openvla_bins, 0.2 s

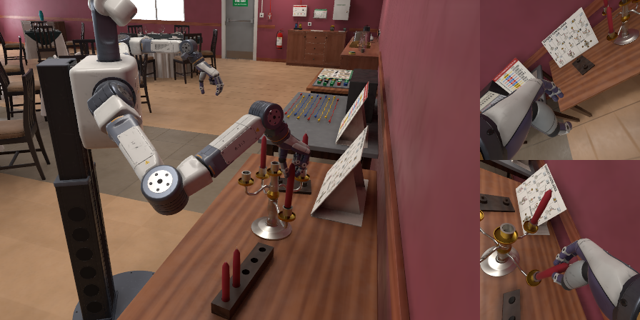R 152 37 1089, -1 91 40, 90 -17 41, 13, tips 14 33 124, 24 60 125, 6 61 125, -10 43 56, -22 42 51. L -140 -320 1714, -2 92 40, -97 -11 21, 55, tips 15 -12 125, 24 -82 125, 6 -82 126, -10 -40 66, -21 -39 59. Base. Camera 769, 2 -92 -40

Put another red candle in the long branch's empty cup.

128 132 129 128 128 128 0 128 128 128 128 128 128 128 128 128 128 128 128 128 128 128 128 128 128 128 128 128 147 128 128 128 128 128 128 128 128 128 128 128 128 128 128 128 128 128 128
